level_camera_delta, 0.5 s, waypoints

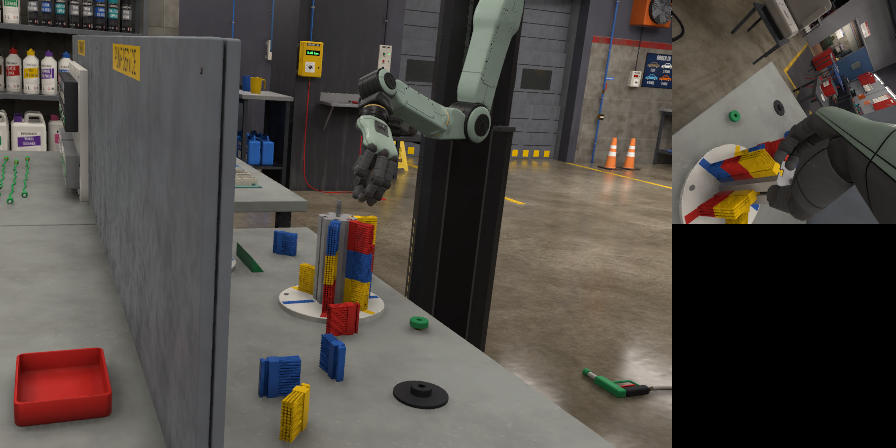R 79 276 1484, -34 93 -14, 35 -2 -94, 32, tips 19 31 148, 31 81 150, 9 82 150, -13 49 76. Base. Camera 510, 2 23 97, 100 -7 0

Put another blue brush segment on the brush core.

R415547661501543498501t500500500i499501501m500499500r500499503 B500500500
